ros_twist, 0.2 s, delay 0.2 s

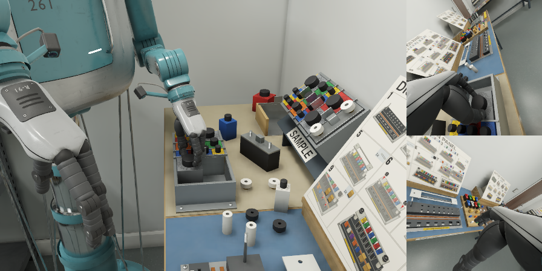R 507 -253 272, 0 0 -100, 100 0 0, 96, tips 15 -12 123, 21 106 124, 4 106 125. L 326 136 80, -4 -1 -100, -97 24 4, 20, tips 15 -22 125, 15 -70 125, 7 -44 63. Base. Camera 814 -390 512, -57 68 -46, 77 64 -1

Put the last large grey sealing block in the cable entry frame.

right_twist: {linear: {x: 0.000, y: 0.000, z: 0.000}, angular: {x: 0.00, y: 0.00, z: 0.00}}
right_gripper: {position: 0.096}
right_thumb: {thumb_x: 0.000, thumb_y: 0.000, thumb_z: 0.000}
right_index: {index_x: 0.000, index_y: 0.000, index_z: 0.000}
right_middle: {middle_x: 0.000, middle_y: 0.000, middle_z: 0.000}
left_twist: {linear: {x: 0.000, y: 0.013, z: 0.042}, angular: {x: 0.00, y: 0.00, z: 0.00}}
left_gripper: {position: 0.024}
left_thumb: {thumb_x: 0.000, thumb_y: 0.000, thumb_z: 0.000}
left_index: {index_x: 0.000, index_y: 0.000, index_z: 0.000}
left_middle: {middle_x: 0.000, middle_y: 0.003, middle_z: 0.013}
cmd_vel: {linear: {x: 0.000, y: 0.000}, angular: {z: 0.00}}
